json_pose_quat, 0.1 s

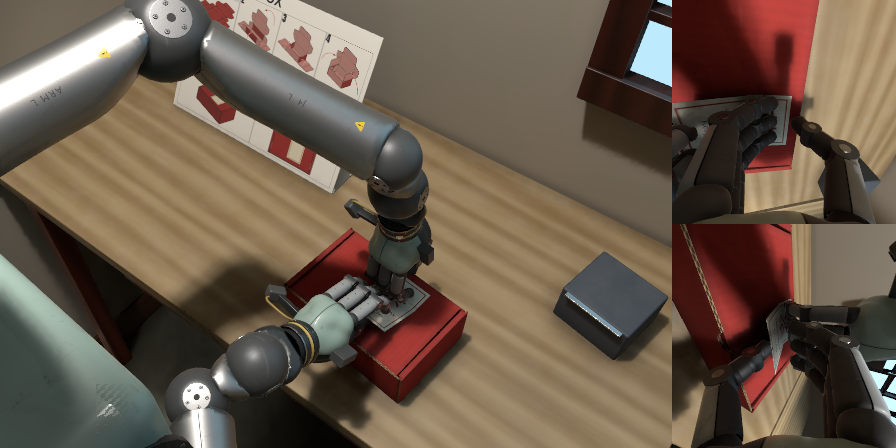R 501 -28 121, 87 -4 -49, 49 -3 87, 20, tips 0 -23 145, 23 14 146, 0 15 147, -23 14 146. L 595 -26 100, 15 0 -99, 99 -5 15, 16, tips 0 18 145, 23 -16 147, 0 -16 147, -23 -15 147. Base. Camera 66 -349 990, 47 41 -78, 65 -76 -1
{"right": {"position": [0.501, -0.028, 0.121], "rotation": [0.365, 0.627, 0.594, 0.348], "gripper": 0.020, "thumb": [0.000, -0.023, 0.145], "index": [0.023, 0.014, 0.146], "middle": [0.000, 0.015, 0.147], "ring": [-0.023, 0.014, 0.146]}, "left": {"position": [0.595, -0.026, 0.100], "rotation": [0.055, 0.724, 0.686, 0.055], "gripper": 0.016, "thumb": [0.000, 0.018, 0.145], "index": [0.023, -0.016, 0.147], "middle": [0.000, -0.016, 0.147], "ring": [-0.023, -0.015, 0.147]}, "base": [0.000, 0.000, 0.000]}

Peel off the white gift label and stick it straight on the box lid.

{"right": {"position": [0.500, -0.028, 0.121], "rotation": [0.364, 0.627, 0.594, 0.348], "gripper": 0.021, "thumb": [0.000, -0.024, 0.144], "index": [0.023, 0.015, 0.146], "ring": [-0.023, 0.015, 0.146]}, "left": {"position": [0.593, -0.026, 0.091], "rotation": [0.056, 0.723, 0.687, 0.053], "gripper": 0.023, "index": [0.023, -0.021, 0.149], "middle": [0.000, -0.023, 0.149], "ring": [-0.023, -0.024, 0.149]}}
